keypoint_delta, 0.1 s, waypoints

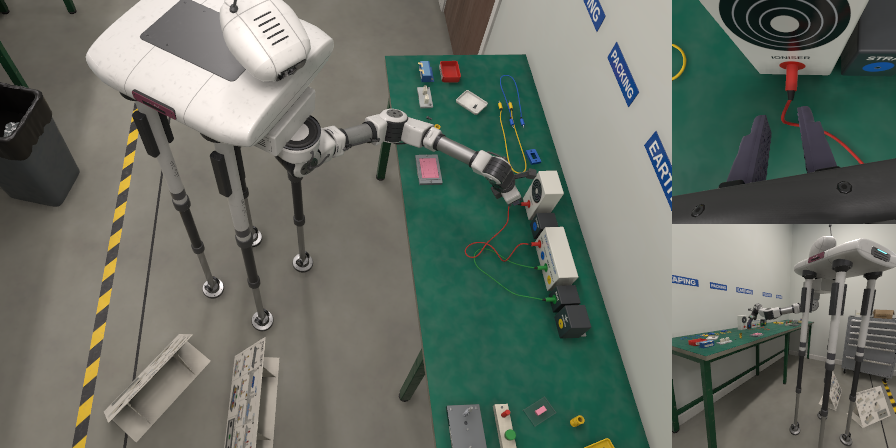R 627 1501 1005, 50 85 15, 29 -1 -96, 26. Base. Camera 2375, 3 86 51, 100 -3 0

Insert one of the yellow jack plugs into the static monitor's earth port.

R494489496482507506490507508 B500500500
